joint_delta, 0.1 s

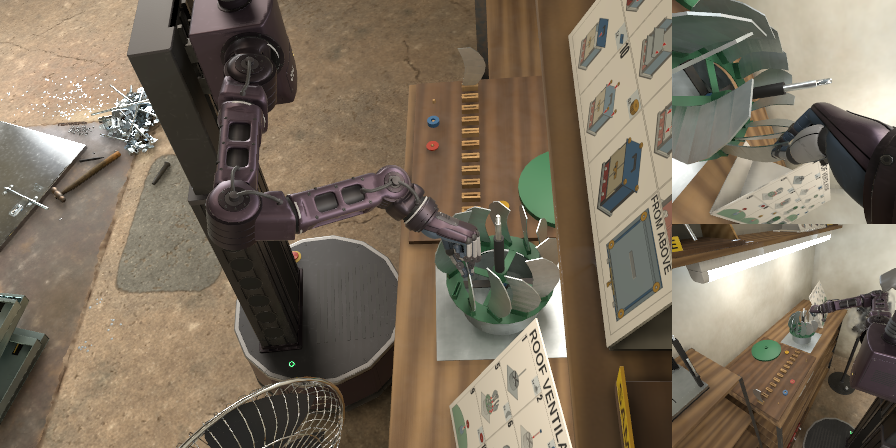R joints 77 97 -92 120 27 -56 40, 419 -495 201, 10 -57 -81, 99 -3 15, 0, tips 13 34 105, 15 44 106, 6 37 55, -9 35 49, -18 34 44. Torso joints 751. Base. Camera 379 -1284 1356, -13 62 -77, 98 -2 -18

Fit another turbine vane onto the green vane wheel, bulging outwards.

R495493494506480486514501t503510496i500492497m500500500r500500500l500500500
